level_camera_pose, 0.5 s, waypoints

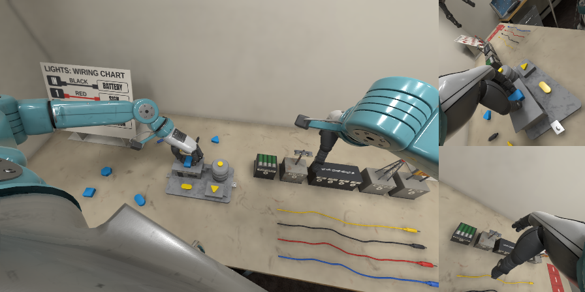R 241 347 269, 0 100 0, 48 0 88, 96, tips 15 -12 123, 21 106 124, 4 106 125. L -108 533 357, 0 100 -1, -98 0 18, 19, tips 16 -30 124, 21 -64 125, 5 -64 125. Base. Head 29 52. Camera 610, 0 78 62, 100 0 0
R560587317500600500548500588096t500500500i500500500m500500500 L473633339500600499402500518019t500500500i500500500m500500500 B500500500 E500500

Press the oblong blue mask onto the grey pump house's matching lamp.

L473633339500600499402500518033t500510501i500492500m500492501
